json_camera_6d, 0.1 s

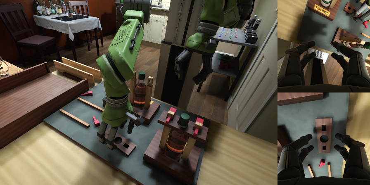R -69 144 493, -6 80 59, -57 46 -68, 61, tips 19 -38 147, 18 39 147, -18 39 147, -18 -39 146. L 180 -57 531, -24 88 41, -96 -26 1, 45, tips 18 30 146, 18 -31 146, -18 -31 146, -18 31 146. Base. Camera 1281, 6 -81 -59
{"right": {"position": [-0.069, 0.144, 0.493], "rotation": [0.818, 0.380, -0.431, -0.571, 0.456, -0.682], "gripper": 0.061, "thumb": [0.019, -0.038, 0.147], "index": [0.018, 0.039, 0.147], "middle": [-0.018, 0.039, 0.147], "ring": [-0.018, -0.039, 0.146]}, "left": {"position": [0.180, -0.057, 0.531], "rotation": [-0.116, 0.393, -0.912, -0.965, -0.262, 0.009], "gripper": 0.045, "thumb": [0.018, 0.030, 0.146], "index": [0.018, -0.031, 0.146], "middle": [-0.018, -0.031, 0.146], "ring": [-0.018, 0.031, 0.146]}, "base": [0.000, 0.000, 0.000]}

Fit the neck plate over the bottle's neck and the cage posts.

{"right": {"position": [-0.071, 0.159, 0.503], "rotation": [0.819, 0.379, -0.431, -0.571, 0.454, -0.684], "gripper": 0.052, "thumb": [0.019, -0.033, 0.147], "index": [0.018, 0.034, 0.147], "middle": [-0.018, 0.035, 0.147], "ring": [-0.018, -0.034, 0.146]}, "left": {"position": [0.180, -0.056, 0.531], "rotation": [-0.116, 0.393, -0.912, -0.965, -0.262, 0.009], "gripper": 0.046, "thumb": [0.018, 0.030, 0.146], "index": [0.018, -0.031, 0.146], "middle": [-0.018, -0.031, 0.146], "ring": [-0.018, 0.031, 0.146]}, "base": [0.000, 0.000, 0.000]}
